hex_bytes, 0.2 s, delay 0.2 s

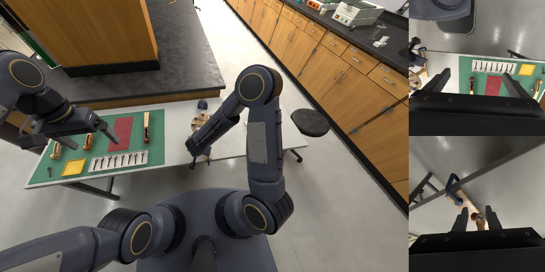R -15 682 354, 9 92 39, -97 -1 23, 36. L -330 354 210, 0 100 0, -99 0 -16, 110. Camera 730, 0 83 55, 100 0 0

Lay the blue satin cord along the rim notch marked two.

7867FF5F77FF9A27E5ACD802805801800800800000
